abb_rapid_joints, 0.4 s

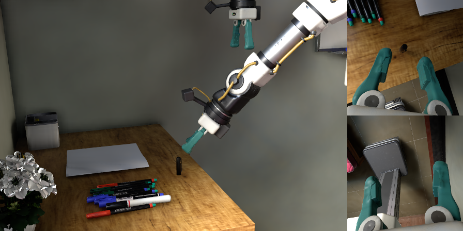R joints 21 6 -3 119 0 55 -24, 372 -316 310, 0 0 -100, 0 -100 0, 72. L joints -47 73 -11 64 -13 5 30, 553 -215 85, 55 -31 -77, -50 -87 -1, 36. Torso joints 691. Camera 835 619 389, -27 -93 -26, -96 28 -2
T_ROB_R: MoveAbsJ [20.6,5.8,-3.3,119.2,0.4,55.0,-24.1], vmax, fine, tool0;
T_ROB_R: g_MoveTo 72.0;
T_ROB_L: MoveAbsJ [-47.3,73.1,-10.9,64.3,-12.8,5.0,30.3], vmax, fine, tool0;
T_ROB_L: g_MoveTo 36.0;
Set_torso [691.2];

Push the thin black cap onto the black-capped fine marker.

T_ROB_R: MoveAbsJ [20.6,5.8,-3.3,119.1,0.5,55.0,-24.1], vmax, fine, tool0;
T_ROB_L: MoveAbsJ [-46.9,74.9,-10.8,62.3,-12.9,4.5,30.1], vmax, fine, tool0;
